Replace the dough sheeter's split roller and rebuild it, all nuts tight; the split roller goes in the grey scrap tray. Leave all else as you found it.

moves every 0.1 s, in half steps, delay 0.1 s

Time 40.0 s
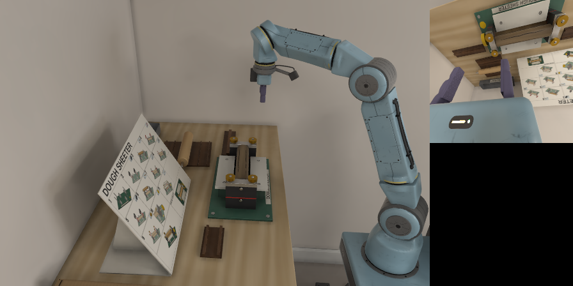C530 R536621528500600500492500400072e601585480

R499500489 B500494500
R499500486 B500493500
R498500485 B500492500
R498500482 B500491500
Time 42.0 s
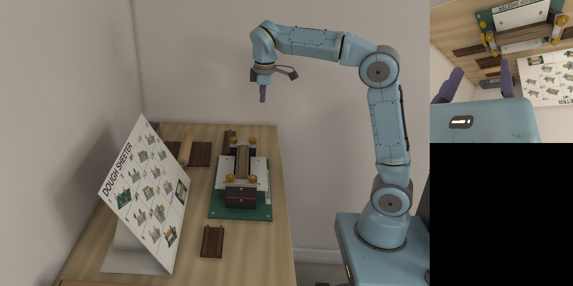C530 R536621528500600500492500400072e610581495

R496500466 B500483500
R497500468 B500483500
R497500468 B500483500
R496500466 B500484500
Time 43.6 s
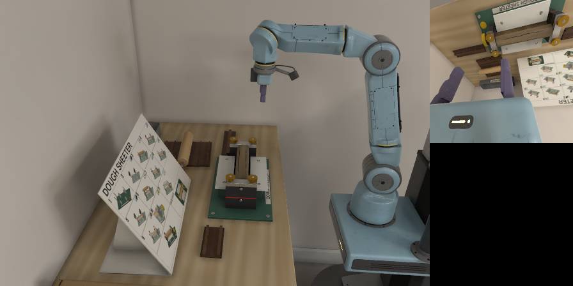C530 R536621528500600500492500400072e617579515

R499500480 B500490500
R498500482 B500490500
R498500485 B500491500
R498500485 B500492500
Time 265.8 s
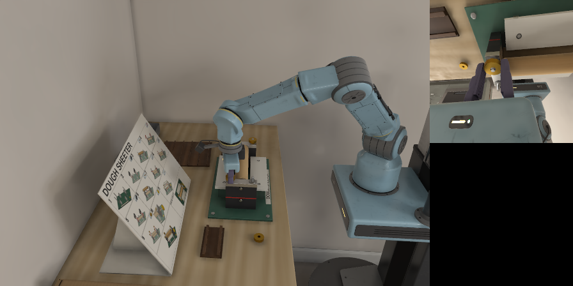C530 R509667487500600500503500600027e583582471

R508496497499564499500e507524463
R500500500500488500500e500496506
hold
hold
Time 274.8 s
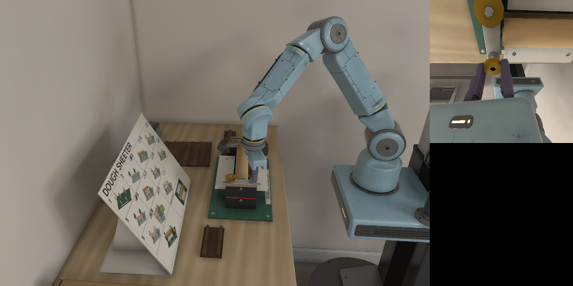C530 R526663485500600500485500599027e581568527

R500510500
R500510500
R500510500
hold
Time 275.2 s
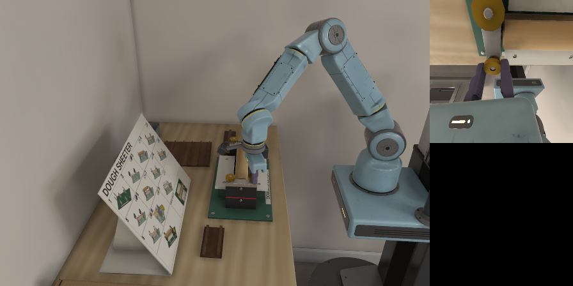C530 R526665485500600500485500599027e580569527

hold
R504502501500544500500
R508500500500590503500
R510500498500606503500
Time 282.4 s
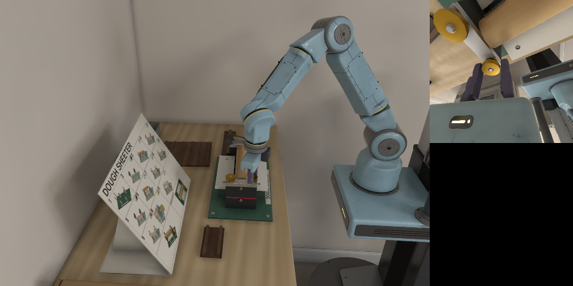C530 R527666485500600499536501593029e583566523

R510500495500572500500
R511500494501600501500
R509500490501610501500
R507500490500610500500
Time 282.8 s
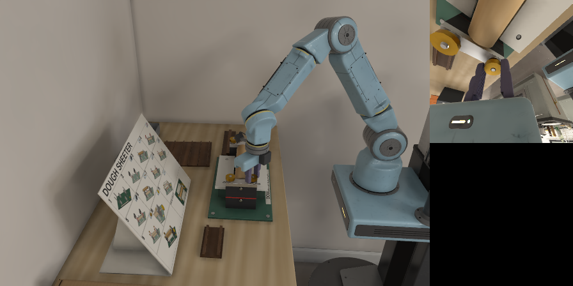C530 R529666484500600500579500561027e585565519

R504500487500608500500
R501500487500606503500
R498500487500608503500
R495500487500610503500
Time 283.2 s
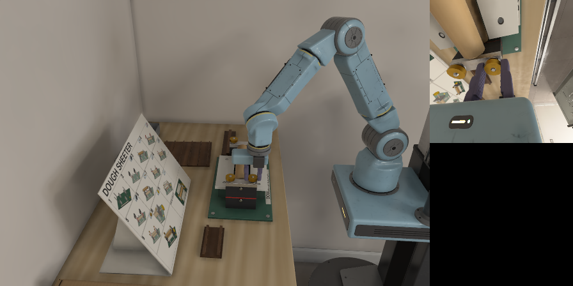C530 R529666481500600500598500483027e587564512

R491500489500610503500
R488498489500612503500
R485498492501612501500
R486498495501612501500
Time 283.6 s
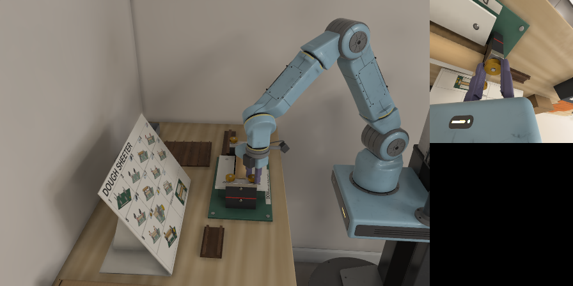C530 R528666479501600500552499414027e588565505

R483498498501614501500
R483498501501616501500e505506462
R485498505501616501500
R485498508501618501500
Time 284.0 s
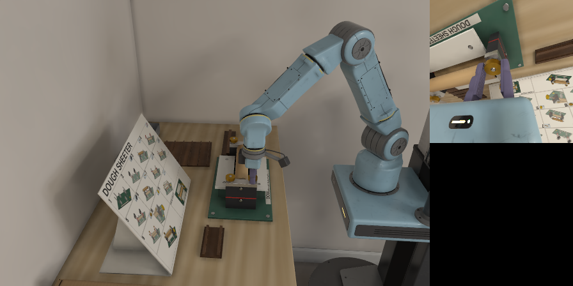C530 R525666478501600499468499405027e589566498

R486498512503618500500
R489498515503616500500
R494498516503616500500
R495498517503620500500
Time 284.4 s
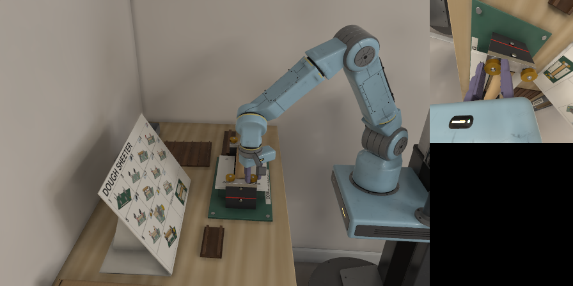C530 R523666480500600499406500466027e590567491

R501498517501616499500
R504498517501618499500
R508498515501618499500
R510498512501620499500
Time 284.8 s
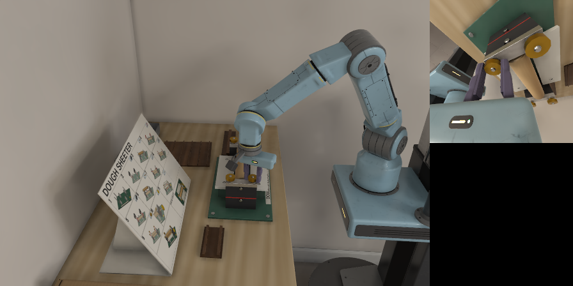C530 R523666483499600500414500552027e592569484

R513498509501618499500
R513498506499616499500
R516498504499618499500e517522445
R517498499499618499500e519528441
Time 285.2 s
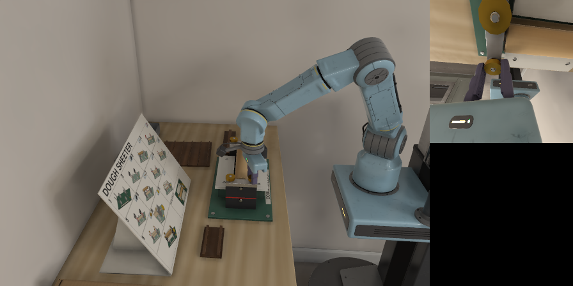C530 R525666485499600500488500599027e595572475

R511498497499582499500e512520460
R506498497499532499500e505506486
hold
hold
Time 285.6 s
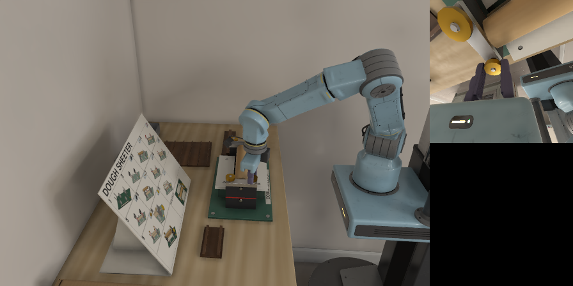C530 R527666485499600500536500593027e597576466

R503498503499498499511
R505498507499490499500e500500500
R498498509500448500500e494490519
R486500503500404500500e484480545
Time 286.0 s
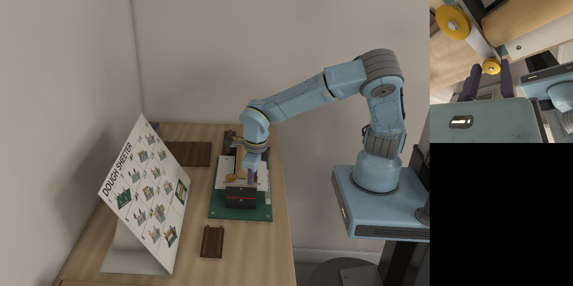C530 R527666486500600500528500596038e597576466

R482500502500386500500e480478555
R481500497500384500500e481482550
R484500491500382500500
R485500489500382500500
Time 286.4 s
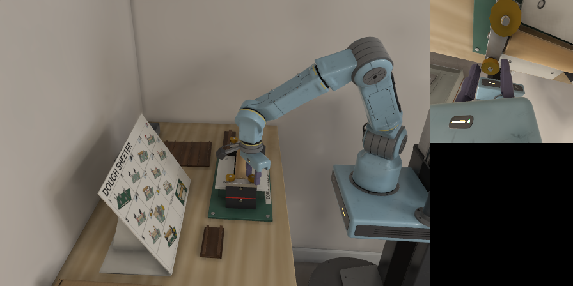C530 R523666486500600500446500584038e594572476

R489498485500380500500
R492500482500384500500
R496500483500384500500
R499500483500384500500
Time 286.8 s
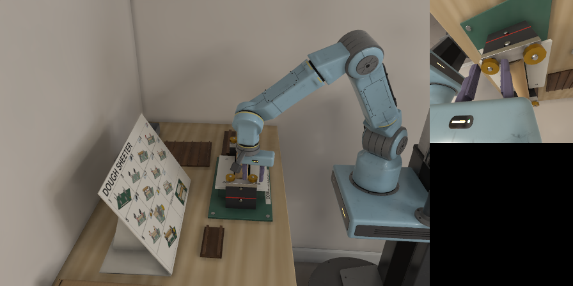C530 R521666482500600500400500510038e590569485

R505500483500384500500
R509500484500382500500
R512500487501382499500
R515500489501382499500
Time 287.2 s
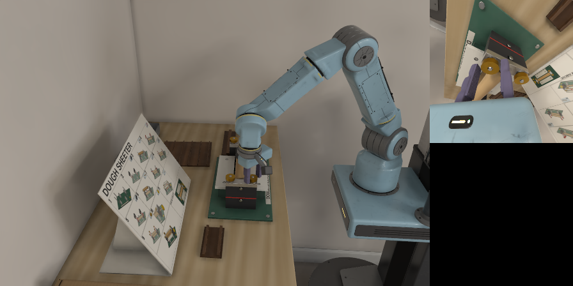C530 R523666479500600500430500429038e589568492

R518500492500382500500
R518500498500384500500
R518500501500382500500
R517500505500382500500
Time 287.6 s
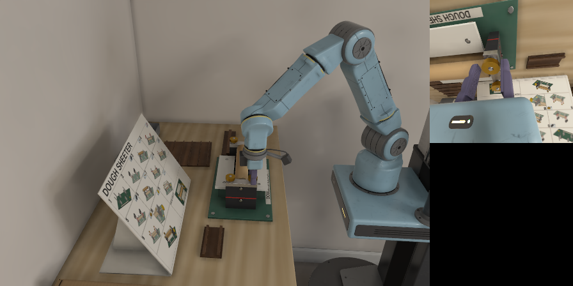C530 R526666477500600500512500401038e589566498

R516500509501384499500
R513502512501388499500
R512502514500388497500
R508500515499392499500
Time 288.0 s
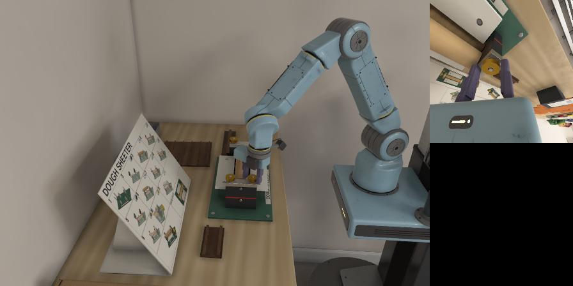C530 R530666479500600500584500446038e589564506

R504500517500396500500
R501500517500394500500
R498500517501392499500
R494500516501392499500
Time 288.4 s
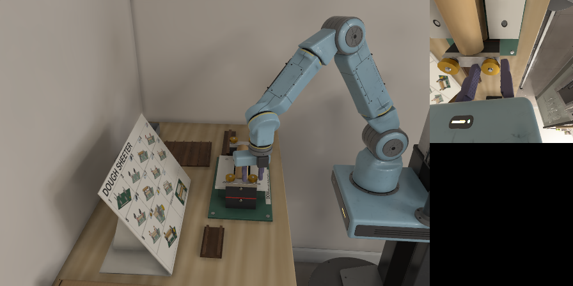C530 R530666483500600500597500525038e588564513

R491500513499396499500
R488502513499396499500
R486502509501404499481
R490500499501444499500
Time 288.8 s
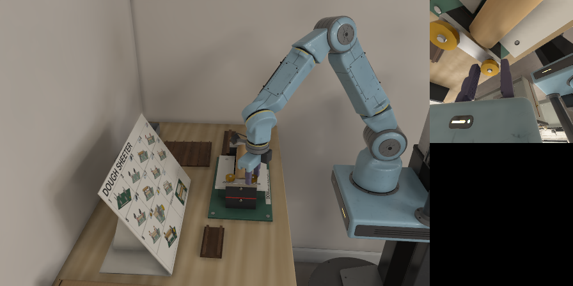C530 R528666486500600500550500587038e585566521

R497500492499492499500
R504500493500548500500
R510498495500590500500
R510498492499606501500
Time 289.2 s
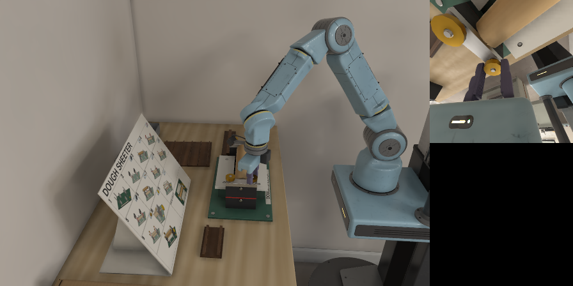C530 R528666484500600500557500582027e583567521

R508498491500608503500
R505498488500608503500
R502498489500606503500
R498498487500606503500
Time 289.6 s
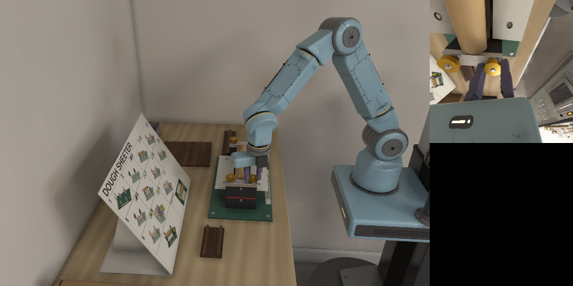C530 R529666482500600500599500513027e586565514

R495498487500608503500
R494498489500612503500
R490498491501612501500
R488498492501612501500
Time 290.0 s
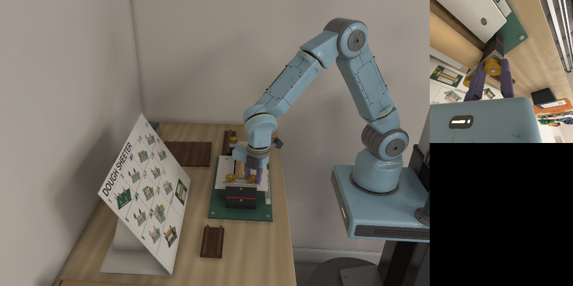C530 R529666480501600499576499435027e588565508

R486498495503612503500
R484496496503614503490e507504460
R484496499501612501500e505506462
R483496504501616501500e504506463
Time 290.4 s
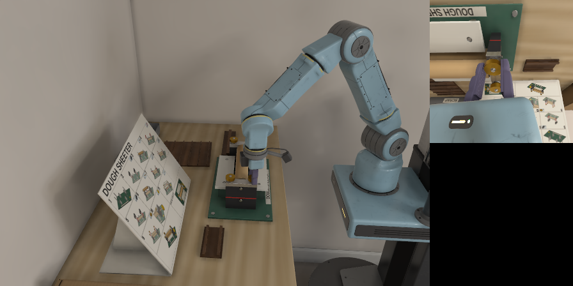C530 R526667478500600499501499400027e589565500

R485496508501618501500
R486496509501618501500
R489496512503618500500
R492496515503616500500
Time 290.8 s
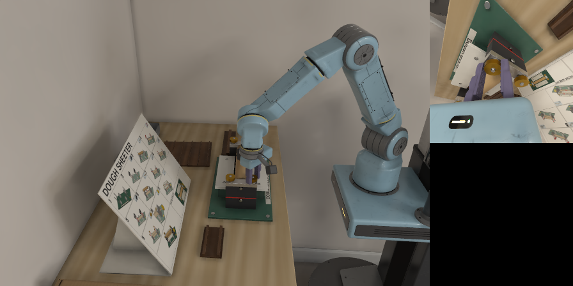C530 R524667479500600499422500438027e589567493

R495496514500616500500
R499496516500616500500
R502496515501618499500
R505496515501614499500
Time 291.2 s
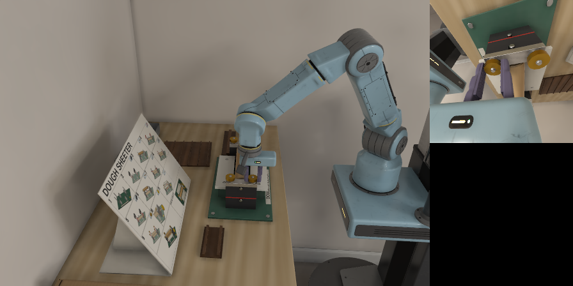C530 R523667482500600500402500522027e591569486

R506496511500592500500
R506496508500576500500
R507496507500568500500
R509496505500570500500
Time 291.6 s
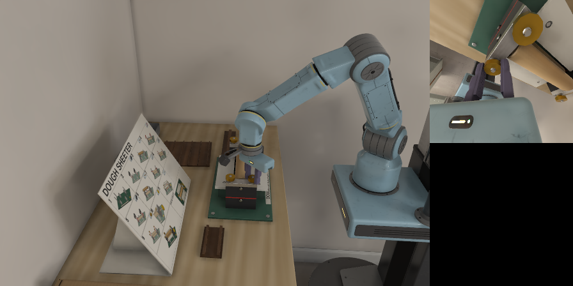C530 R524667484499600500437500578027e593570479

R509496502499570499500
R509496502499566499500
R510496501499568499500
R508496500499570499500
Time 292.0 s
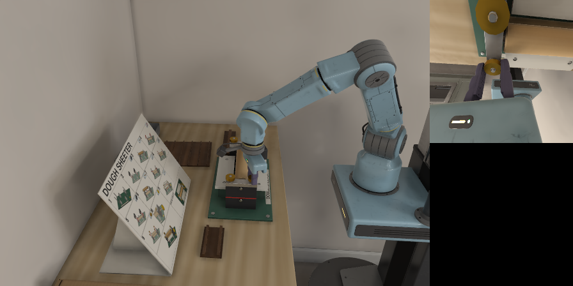C530 R525667485499600500485500599027e595573473

R510496498499570499500
R508496497499564499500e512526454
R500500500500488500500e497498506
hold
